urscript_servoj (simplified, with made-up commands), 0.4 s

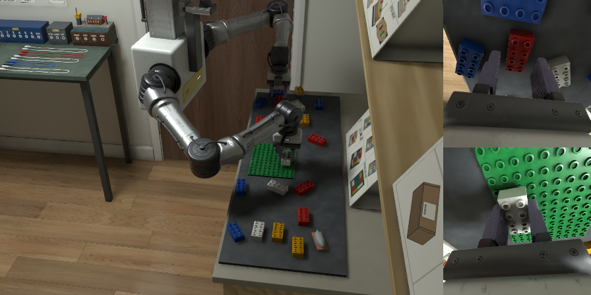R joints 73 44 -69 102 79 -101 -44, 531 -231 51, 0 0 -100, -99 -15 0, 30. L joints 100 49 -103 129 -89 81 -3, 397 186 58, 0 0 -100, 99 14 0, 45. Torso joints 383. Base. Camera 830 -1657 1119, -29 76 -58, 94 33 -3
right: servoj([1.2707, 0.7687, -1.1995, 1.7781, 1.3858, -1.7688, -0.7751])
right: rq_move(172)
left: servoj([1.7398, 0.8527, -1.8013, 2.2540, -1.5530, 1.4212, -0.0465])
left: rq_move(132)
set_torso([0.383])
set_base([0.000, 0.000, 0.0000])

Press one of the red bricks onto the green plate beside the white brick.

right: servoj([1.2614, 0.7675, -1.2036, 1.7765, 1.3771, -1.7594, -0.7780])
right: rq_move(198)
left: servoj([1.7184, 0.8519, -1.8112, 2.2500, -1.5796, 1.4093, -0.0465])
set_base([0.000, 0.000, 0.0001])
